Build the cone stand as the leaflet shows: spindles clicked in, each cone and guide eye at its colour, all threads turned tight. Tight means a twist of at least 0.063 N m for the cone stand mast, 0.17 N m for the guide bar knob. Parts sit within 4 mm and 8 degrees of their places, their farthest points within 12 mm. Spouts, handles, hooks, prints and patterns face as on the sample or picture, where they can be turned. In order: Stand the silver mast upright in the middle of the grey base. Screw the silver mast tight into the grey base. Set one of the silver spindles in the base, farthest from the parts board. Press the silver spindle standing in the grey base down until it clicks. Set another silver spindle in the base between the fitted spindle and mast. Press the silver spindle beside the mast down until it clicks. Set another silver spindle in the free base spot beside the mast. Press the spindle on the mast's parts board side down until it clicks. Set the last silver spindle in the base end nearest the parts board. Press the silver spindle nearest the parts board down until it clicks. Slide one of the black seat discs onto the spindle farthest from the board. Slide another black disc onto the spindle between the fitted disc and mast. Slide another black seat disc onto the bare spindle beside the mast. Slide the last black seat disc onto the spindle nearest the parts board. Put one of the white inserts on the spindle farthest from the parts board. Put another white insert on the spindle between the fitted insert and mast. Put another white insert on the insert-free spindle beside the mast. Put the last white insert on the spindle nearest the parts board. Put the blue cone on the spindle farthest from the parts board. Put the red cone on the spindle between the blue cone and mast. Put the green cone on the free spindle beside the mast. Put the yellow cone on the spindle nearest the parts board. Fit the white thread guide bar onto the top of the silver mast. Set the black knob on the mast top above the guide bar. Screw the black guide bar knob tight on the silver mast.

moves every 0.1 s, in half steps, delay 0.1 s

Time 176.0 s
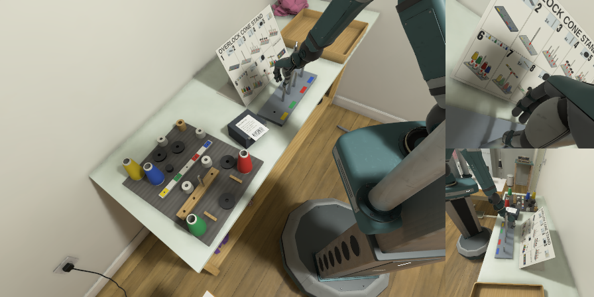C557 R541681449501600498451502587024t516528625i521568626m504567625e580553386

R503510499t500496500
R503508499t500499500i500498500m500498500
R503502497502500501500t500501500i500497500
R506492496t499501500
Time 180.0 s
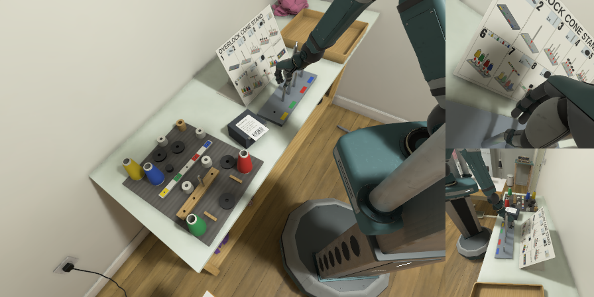C557 R541682448501600498452503588024t515527625i521566626m504566625e580553386

hold
Rt501500500
R499514502t500499500
Rt500500499
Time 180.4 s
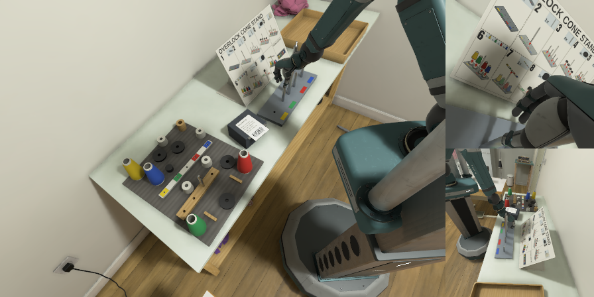C557 R541681448500600499452501588027t515525626i521568626m504567625e580553386

hold
R500502500t501503499i500497500m500498500
R501482498t501504499
R494462492502498501500t501504499
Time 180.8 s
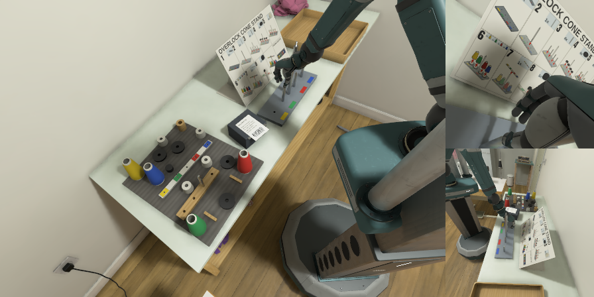C557 R541681448501600499452501587025t515526625i521566626m504566625e580553386

R484444480502494501500
R471444462502490501500t500501500
R454454444500486500500t500499500
R444466428500482500500
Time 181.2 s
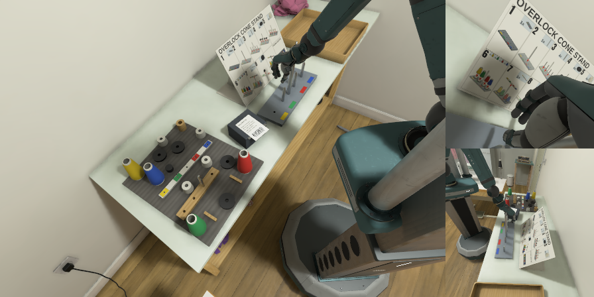C557 R536670442500600500447500585020t516529624i521565626m504565625e581546379

R437478419500480500500
R432486415500478500500
R430494415500476500500
R431498413500476500500
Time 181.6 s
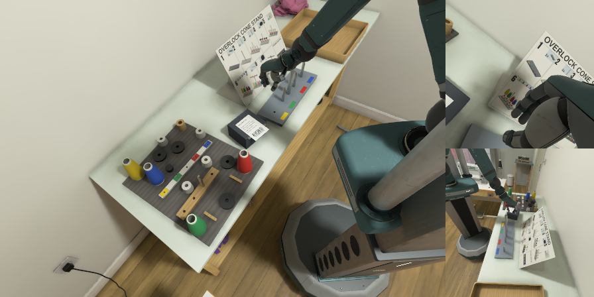C557 R523665425500600501434500575022t515528624i521565626m504565625e578541369

R429500412498476499500
R429500410498476499500
R429498410499476502500
R431498411499476502500
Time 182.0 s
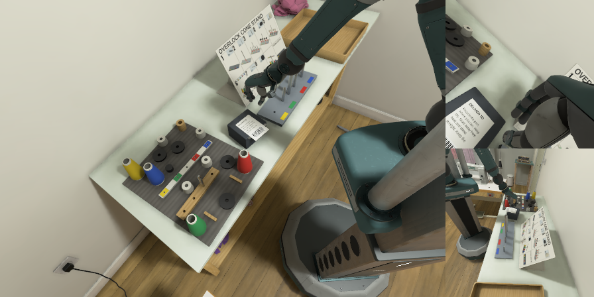C557 R508665407501600500421500562022t515528624i521565626m504565625e573540362

R431498411499476502500
R429500410499476502500
R429500410499478502500
R431500411498478499500
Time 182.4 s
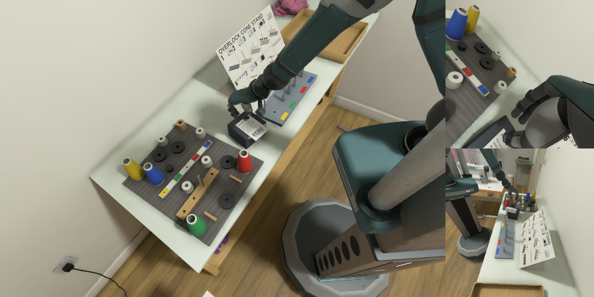C557 R494665389500600501411499547022t515528624i521565626m504565625e567540355

R431498411500478500500
R431498411499478502500
R433498412499480502500
R433500412500480500500
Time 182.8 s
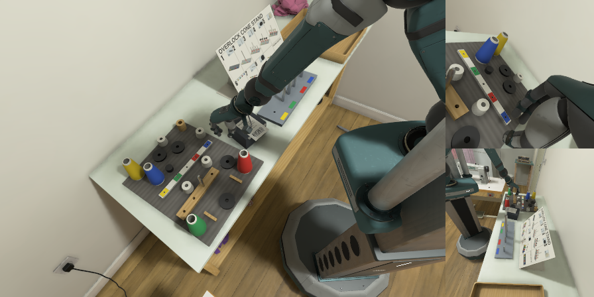C557 R479665370500600501405500531022t515528624i521565626m504565625e561543348

R433504412500480500500
R434514414499482502500
R437524417499482502500
R448534429500486500500
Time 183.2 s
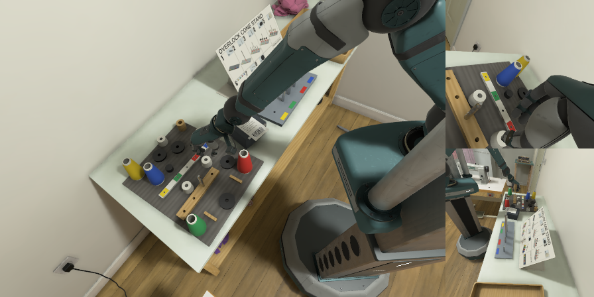C557 R465666352500600500401500517022t515528624i521565626m504565625e553548341

R461546447499490502500
R476550464499494502500
R488544481
R495530490
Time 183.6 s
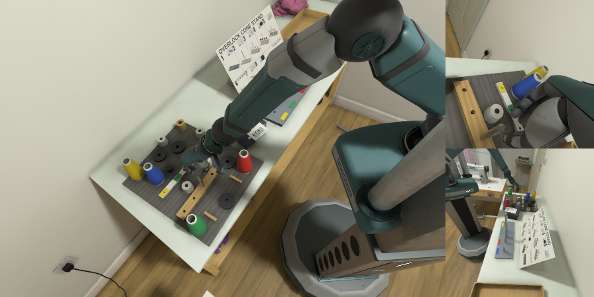C557 R457676342500600500401500510022t515528624i521565626m504565625e545556337

R499514496
hold
hold
R500514500
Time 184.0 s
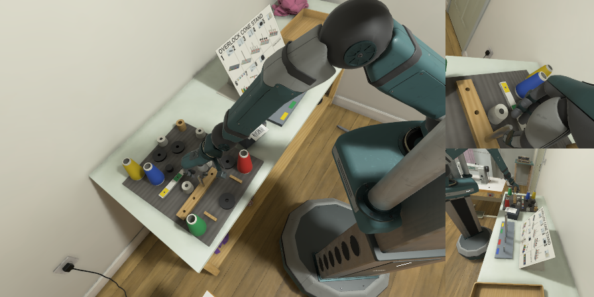C557 R457679341499600500401499510022t515528624i521565626m504565625e542559337

R500530500
R500542500500498500500
R500546500
R502550501500500500500
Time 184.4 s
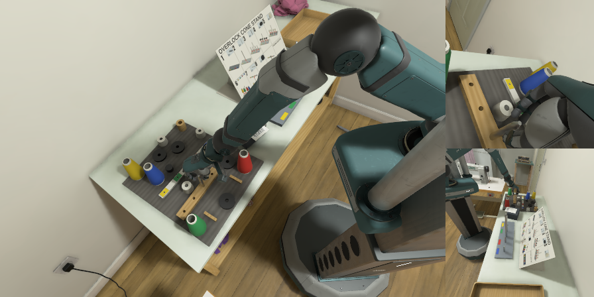C557 R457686341499600500400499509022t515528624i521565626m504565625e540562337

R502548501
R500540500
R500530500
R502518501
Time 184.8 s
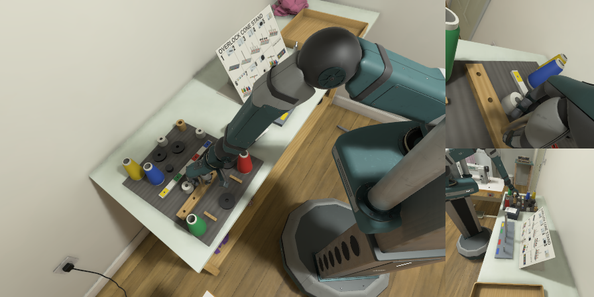C557 R457695341500600500400499510022t515528624i521565626m504565625e536569337

hold
R500500500
Rt500504500i500494500m500495500
hold
Rt500504500i500494500m500494500
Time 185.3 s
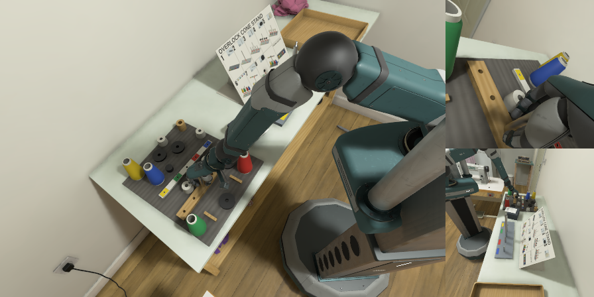C557 R457697342499600500400499510020t515529624i521564626m504564626e535571338

Rt500504500i500494500m500494500
Rt500504500i500494500m500494500
Rt500504500i500493499m500494499
Rt500499500i500498499m500494499
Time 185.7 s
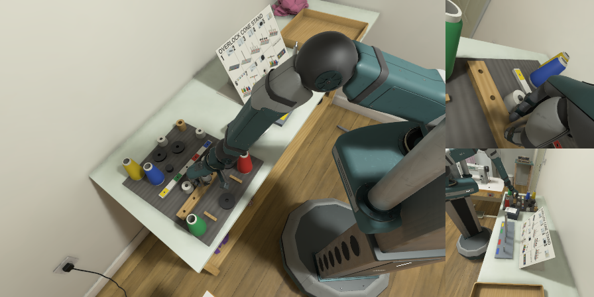C557 R457697341499600500400499510008t516533624i521556626m504557626e535571338

Rt500503499i500496498m500499499
Rt500508497i500495498
Rt500507498i500496499
hold
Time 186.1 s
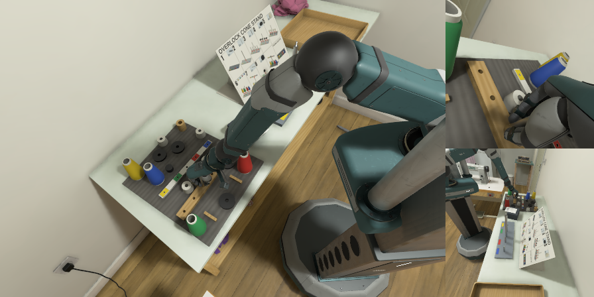C557 R457697342499600500400499510005t515533624i521554625m504554625e535571338

Rt501504499
Rm500498499
hold
hold
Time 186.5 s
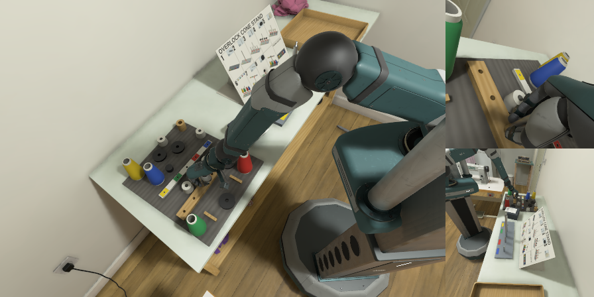C557 R457697341499600500400499510005t515534624i521554626m504555625e535571337

R502480501
R504458501t501505499
R509442510500502500500
R517436518500504500500
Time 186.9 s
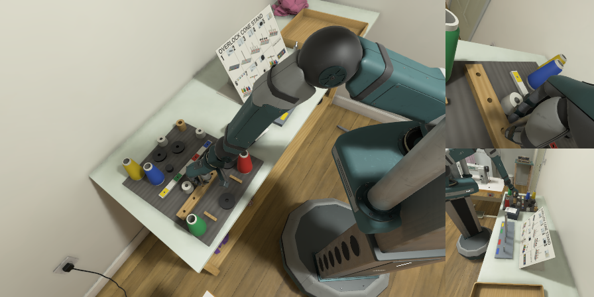C557 R457693342499600500400499510005t515534624i521554626m504555625e537568337

R530438536500508500500
R545446554500510500500
R560458567500514500500
R567468576500516500500t501506499i499495499
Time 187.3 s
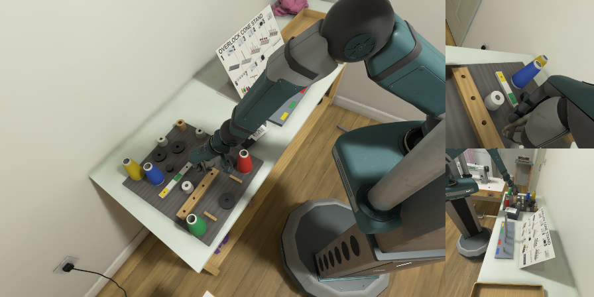C557 R463680349499600500401499515005t515534624i521554626m504555625e545557340

R570478581501518498500t501507498i499495498
R569484583501520498500i499494498
R571488583500520500500
R572488586500522500500
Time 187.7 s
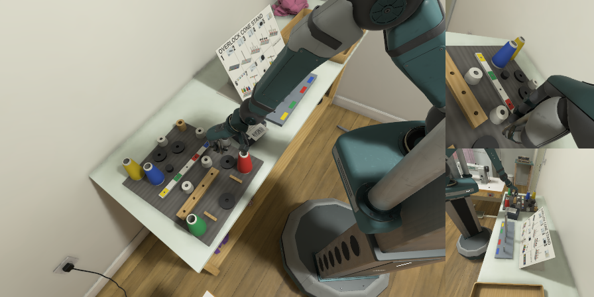C557 R478674365499600500404499528004t515535624i521554626m504555625e554548347

R572488586501522498500
R570490585501522498500
R572492586500522500500
R575492585500524500500
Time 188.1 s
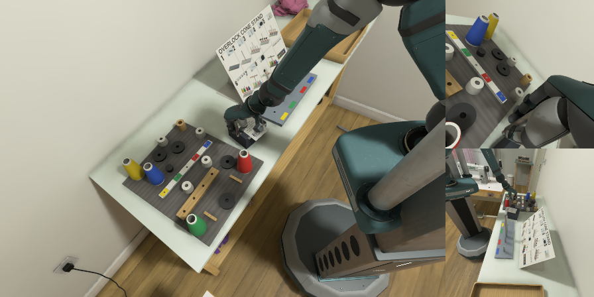C557 R493672383499600500410499544004t515535624i521554626m504555625e562544354

R575494585500524500500
R574498587501524498500
R572504586501524498500
R572510586502524501500
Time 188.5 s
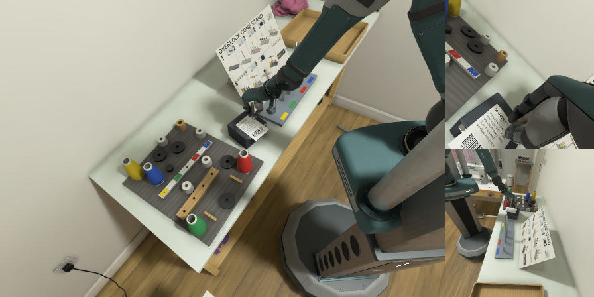C557 R508671400499600501419499559004t515535624i521554626m504555625e569542361

R573520584502524501500
R572532580501522498500
R563546570501520498500
R553558561500518500500
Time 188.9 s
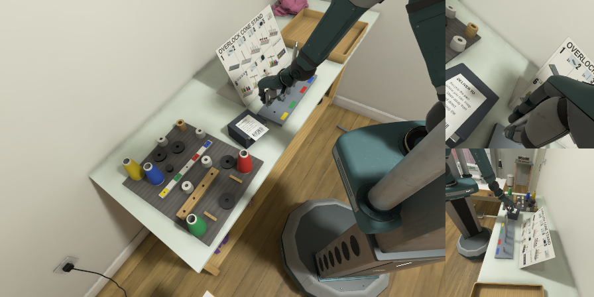C557 R523675417499600501431499573004t515535624i521554626m504555625e573544370

R538564545502512501500
R526566528502506501500
R516556516500504500500
R508544507500502500500
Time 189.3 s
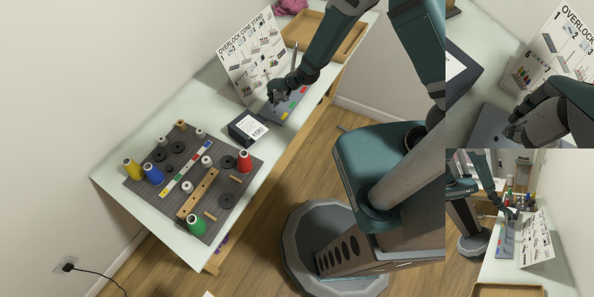C557 R531688427499600501439498579004t515535624i521554626m504555625e571554381

R503524503
R502508501
hold
hold
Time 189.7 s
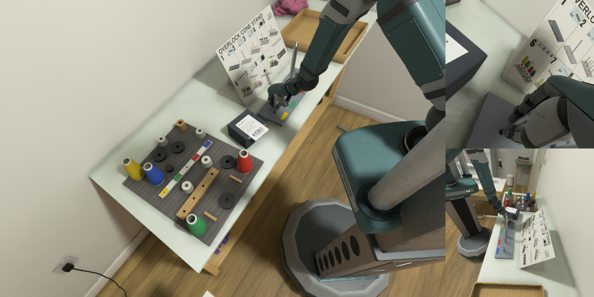C557 R532695428499600501439498580004t515535624i521554626m504555625e570559385

R498506499
R494512500
R496514501
R498512499
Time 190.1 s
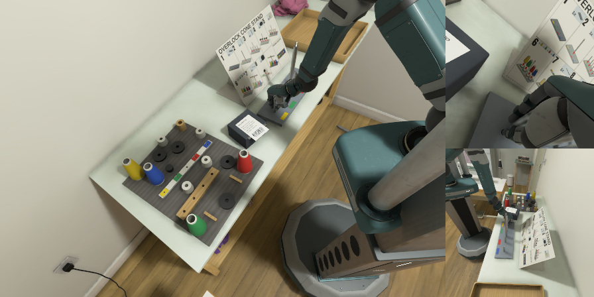C557 R532696428499600501439499579004t515535624i521554626m504555625e569560385

R500510500
R500510500
hold
hold
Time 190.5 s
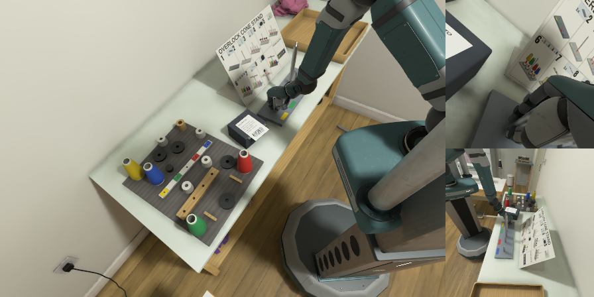C557 R531699428499600501439498579004t515535624i521554626m504554625e568562386

hold
R500504500
R500504500501502503500
R503504499501504504500
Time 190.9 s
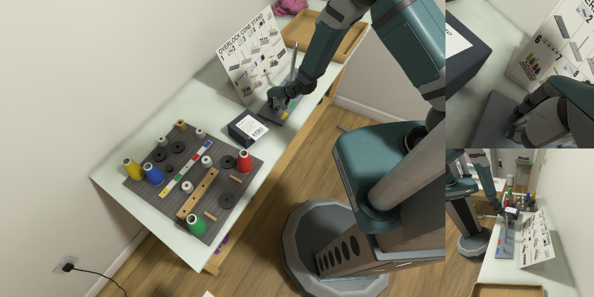C557 R531699428499600502439498579004t515535624i521554626m504554625e568562386

R503506499501506504500t502507498m500499501
R502508501499506504500
R502508501499504504500
R502508501501504504500
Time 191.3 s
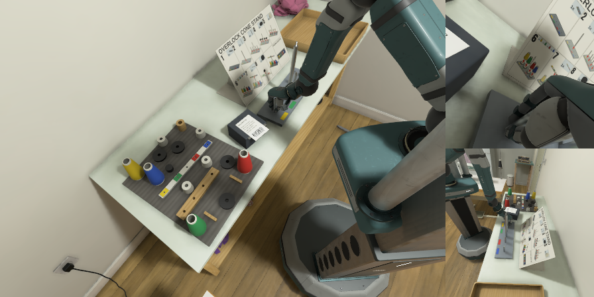C557 R532699428496600502443496582004t516535624i521554626m504555626e568563387

R503508499t501505499i500496499
R503506499499502502500t500502500i500499500m500499500
Rt499499500i500502500m500501500
Rt499496500i500504500m500503500
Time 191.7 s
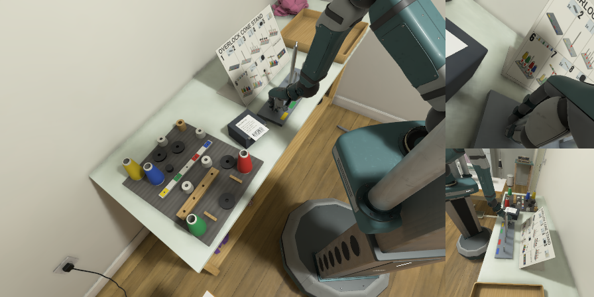C557 R532699428494600502444495583004t516535624i521553626m504555626e568563387

R502504501t499494500i500506500m500505500
Rt499491500i500513499m500512499
Rt499495500i500510499m500509499
Rt500499500i500506500m501505499
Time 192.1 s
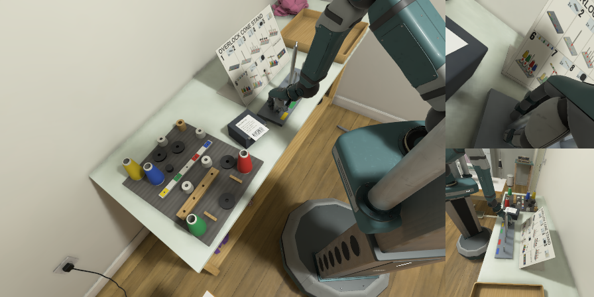C557 R532700428494600502444495583020t515528624i521562625m503563626e568564388

hold
Rm500499500
R500500500i500499500
hold
R500498500
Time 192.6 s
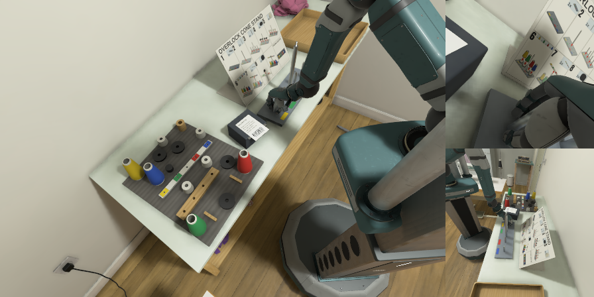C557 R532700428494600502444495583022t515528624i521565625m504565625e568564388

R500482500
R500462500
R500442500
R500432500
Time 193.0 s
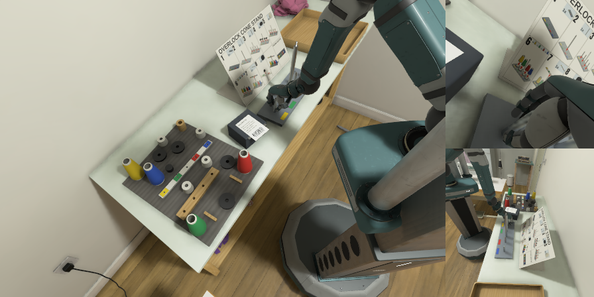C557 R532695428494600502444495583022t515528624i521565625m504565625e569560386

R500434500
R500446500
R497466508499498496500
R493482514498494493500
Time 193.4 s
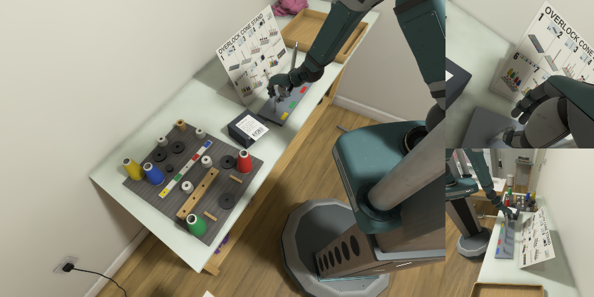C557 R532682428494600502444495583022t515528624i521565625m504565625e574550379

R489494520498494493500
R487502519498494493500
R492510512499496496500
R498514506501498498500
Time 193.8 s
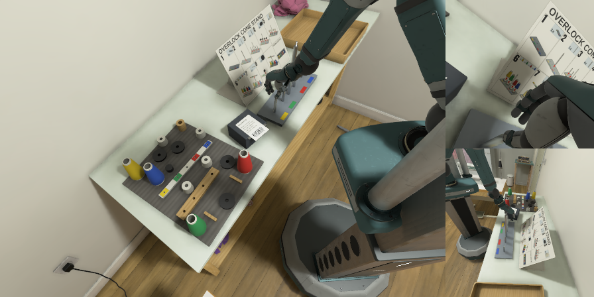C557 R530681432499600501440499580022t515528624i521565625m504565625e574550379

R502516501
R503522497
R501528496t499500501
R503534499t499501501
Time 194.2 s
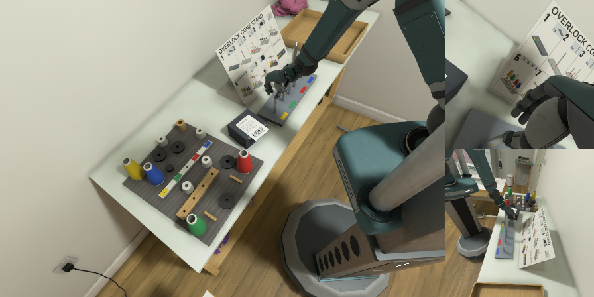C557 R530682432500600501440499580022t516528624i521565625m504565625e574551380

R503542499
R502548501t499500501
R502556501
R502560501t499499502
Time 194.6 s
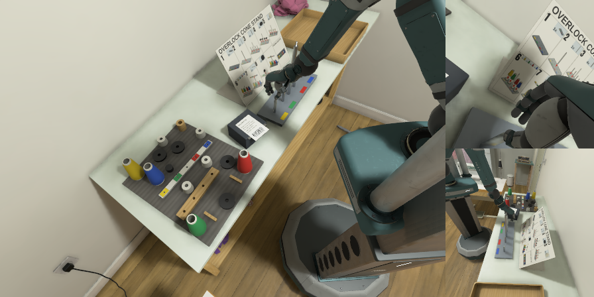C557 R530682431500600500440500580021t515529623i521565625m504565625e573551380

R496506507498500499500t499496502i500502500m500502500
Rt499495503
Rt499494502
Rt499500501
